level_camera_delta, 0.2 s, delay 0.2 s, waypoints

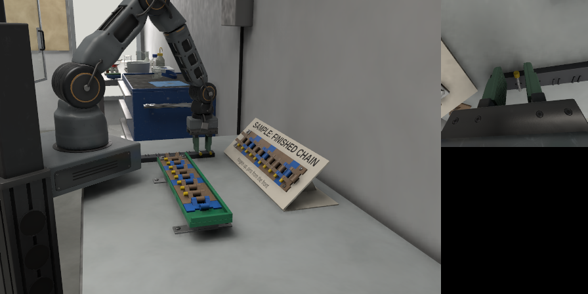R -54 411 1342, 0 100 0, -95 0 -30, 30. Base. Camera 459, 1 29 96, 100 -2 0

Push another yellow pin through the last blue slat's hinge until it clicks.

R500521500500500500492 B500500500
